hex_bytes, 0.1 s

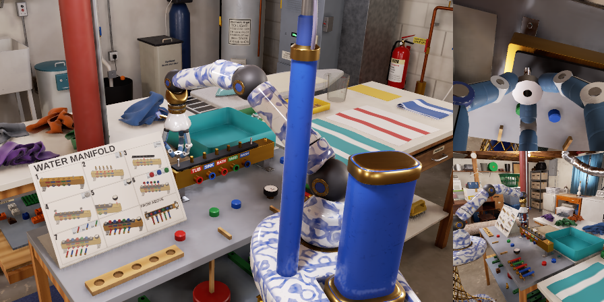R -153 687 1490, 1 100 -1, 93 0 36, 23, tips 0 -20 147, 17 10 146, -16 9 146. Base. Camera 856, 1 41 91, 100 -2 0

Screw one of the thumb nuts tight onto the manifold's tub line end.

7FF801826800800800F20800800800800800800800800800800800800
